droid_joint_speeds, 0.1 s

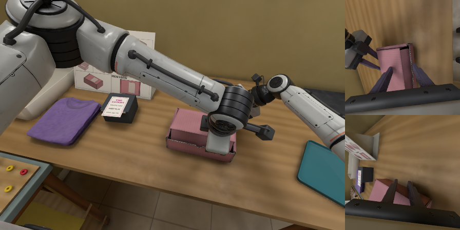R joints 64 17 -62 48 96 -66 18, 630 -33 894, 10 66 -74, 0 -74 -67, 35. L joints 102 5 -111 100 73 -71 10, 476 -34 948, 42 -1 -91, -91 1 -42, 70. Torso joints 405. Base. Head 13 46. Camera 148 19 1375, 67 16 -72, 23 -97 0

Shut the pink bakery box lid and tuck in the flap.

[0.00, -0.01, 0.00, -0.02, 0.00, 0.00, -0.01, 0.73, -0.11, 0.07, 0.24, -0.43, 0.73, -0.12, -0.77, 0.30, 0.000, 0.000, 0.000, 0.00, 0.00, 0.00]
